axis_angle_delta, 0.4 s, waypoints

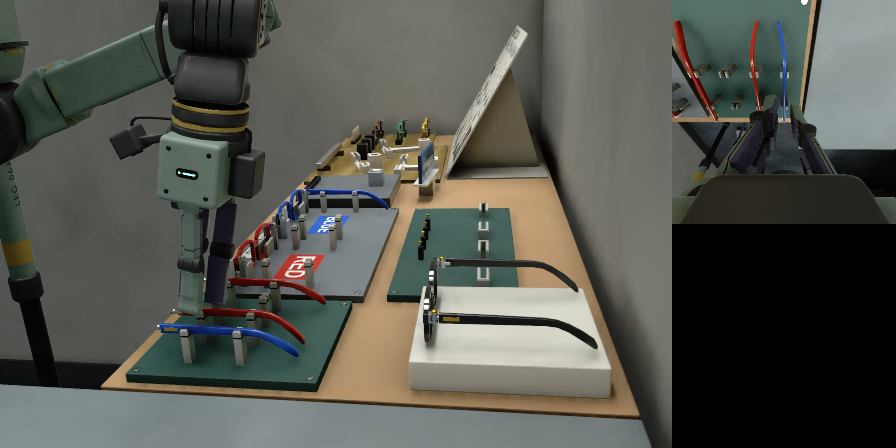R 642 -291 884, -21 0 -98, 1 -100 0, 16. Camera 903 -825 1119, -22 93 -30, 98 21 -7

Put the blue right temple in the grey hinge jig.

position: 0.1 -0.1 -2.4
